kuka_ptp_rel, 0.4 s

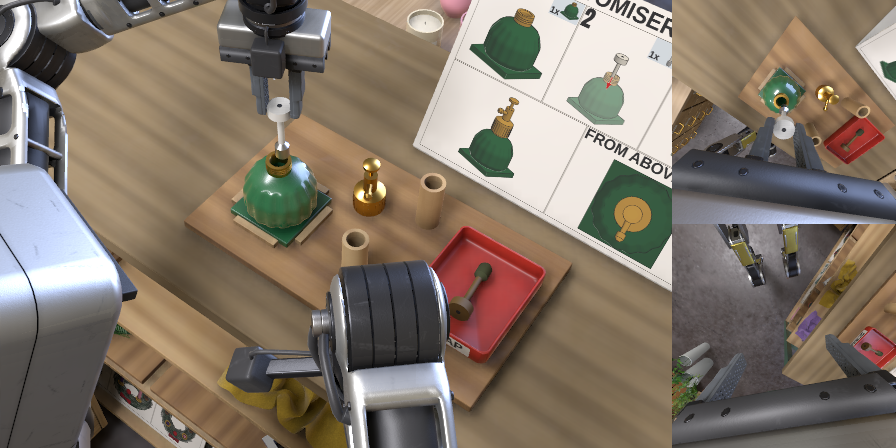R joints 117 6 -69 83 -64 115 -92, 341 19 261, 0 0 -100, 0 100 0, 110. L joints 4 109 21 94 -67 113 83, 321 467 213, 0 -1 -100, 95 -32 1, 27. Torso joints 344. Camera 267 -225 883, 11 60 -79, 99 -16 1

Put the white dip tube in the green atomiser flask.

R: PTP_REL {A1 -0.10, A2 -0.01, A3 -0.07, A4 0.17, A5 -0.05, A6 -0.12, A7 0.10}
L: PTP_REL {A1 3.36, A2 -0.31, A3 -3.70, A4 -0.23, A5 -0.44, A6 -0.03, A7 -0.64}
L: GRIP(17.4)
SET_torso({t1 1.2})
